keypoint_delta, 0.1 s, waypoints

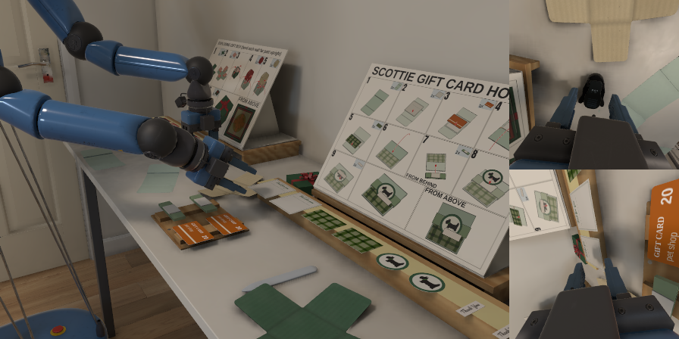R -25 374 946, 72 55 43, -47 84 -28, 36. L -143 405 1210, 0 100 0, -84 0 -55, 56. Base. Camera 452, 0 35 94, 100 1 0

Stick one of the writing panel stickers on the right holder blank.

R528522518500499500500500500 L500500500500500500499500500 B501500500
